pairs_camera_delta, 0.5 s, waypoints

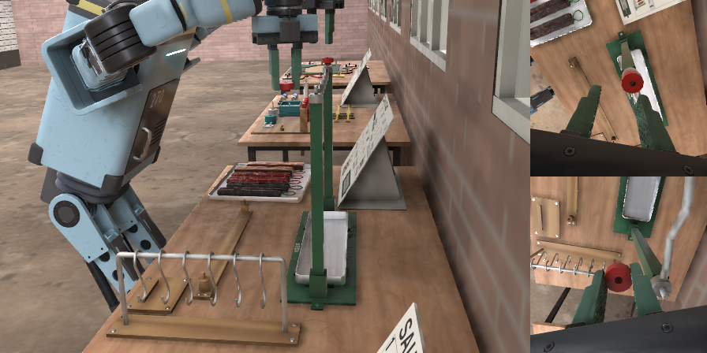R 38 -172 1067, 3 95 30, 97 -10 22, 27. L 141 -349 1467, 3 95 30, 73 19 -66, 40. Base. Camera 576, -4 -96 -29

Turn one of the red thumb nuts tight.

R: position x=+46 y=-18 z=-17 rotation rx=-0.5 ry=-7.1 rz=-2.5 grip=-27 | L: position x=+15 y=+13 z=-6 rotation rx=-0.3 ry=-0.9 rz=-0.7 | base forward=+0 left=+0 turn_left=+0.0
